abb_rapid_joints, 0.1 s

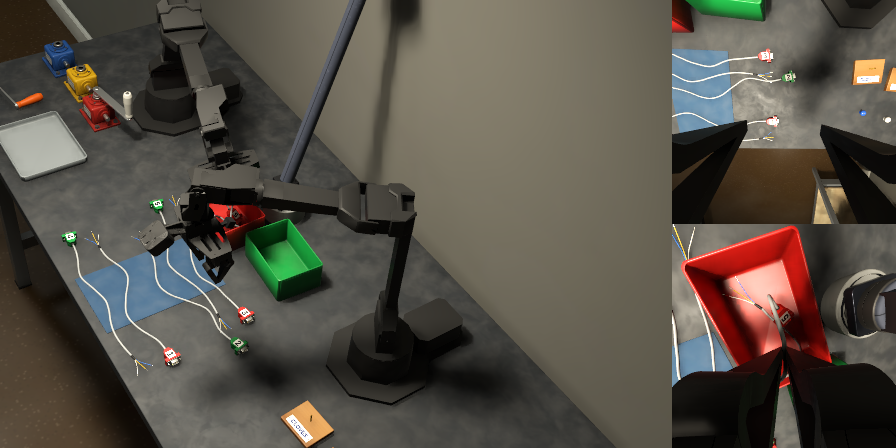R joints 75 26 76 11 80 -2, 143 -3 111, -19 3 -98, -95 25 19, 3. L joints 34 0 84 0 99 32, 349 279 255, -4 4 -100, 3 100 3, 66. Camera 874 1291 1495, -45 -56 -70, -83 55 9
T_ROB_R: MoveAbsJ [75.3,25.8,76.0,10.9,79.7,-2.2], vmax, fine, tool0;
T_ROB_R: g_MoveTo 2.5;
T_ROB_L: MoveAbsJ [33.7,-0.1,84.2,-0.4,99.0,32.1], vmax, fine, tool0;
T_ROB_L: g_MoveTo 66.0;

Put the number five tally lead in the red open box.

T_ROB_R: MoveAbsJ [75.3,24.8,83.3,7.6,74.8,-1.2], vmax, fine, tool0;
T_ROB_R: g_MoveTo 0.0;
